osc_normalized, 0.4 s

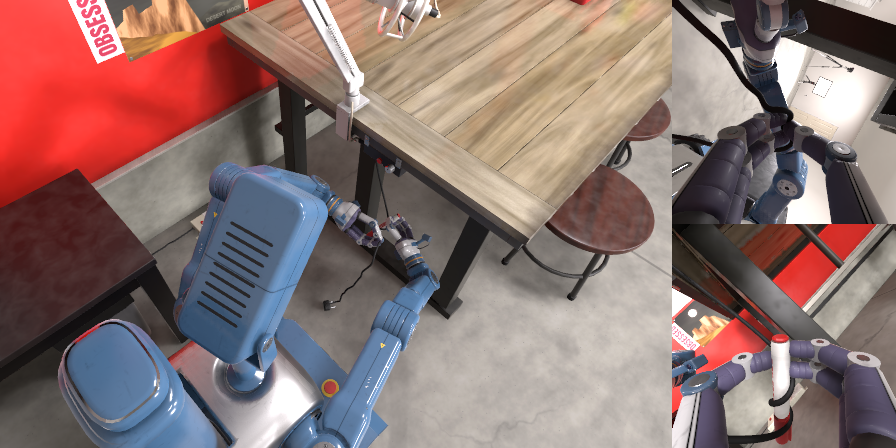R 724 137 356, 36 91 20, 70 -13 -70, 11, tips 0 -17 131, 12 11 130, -12 10 129. L 579 83 432, 18 -95 -27, 36 -19 91, 0, tips 0 8 145, 12 -5 147, -12 0 146. Camera -26 -311 1491, 43 40 -81, 71 -70 3

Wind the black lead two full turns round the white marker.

[-0.097, -0.078, 0.030, -0.210, 0.091, 0.100, 1.00, 0.000, 0.000, 0.000, 0.000, 0.000, 0.000, 0.000, 0.000, 0.000, 0.037, 0.260, 0.172, 0.129, 0.147, -0.310, 0.99, 0.000, 0.000, 0.000, 0.000, 0.000, 0.000, 0.000, 0.000, 0.000]
